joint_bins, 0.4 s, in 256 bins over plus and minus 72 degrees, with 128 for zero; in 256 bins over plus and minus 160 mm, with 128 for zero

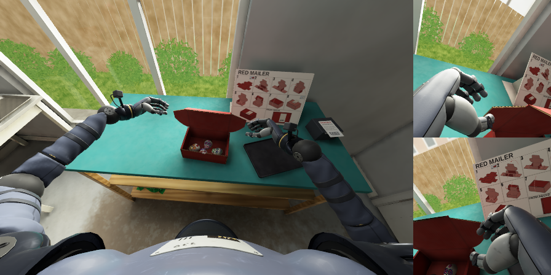R joints -2 42 -9 126 38 -43 71, 510 -185 998, 33 76 -56, 93 -35 8, 31, tips 15 24 125, 21 70 125, 4 70 125, -13 71 122, -27 73 109. L joints 41 52 -46 85 114 -31 17, 628 197 1009, 4 -90 -43, -100 -4 -1, 32, tips 15 -24 124, 21 -70 125, 4 -71 125, -13 -71 122, -27 -73 109. Torso joints 745. Base. Head 0 53. Camera 125 0 1448, 61 0 -80, 0 -100 0

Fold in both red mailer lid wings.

140 127 123 109 146 139 122 85 127 127 128 128 128 128 128 128 128 128 128 128 128 128 128 128 127 127 128 126 130 129 86 128 128 128 128 128 128 128 128 128 128 128 128 128 128 128 128 128 128 128 128 128
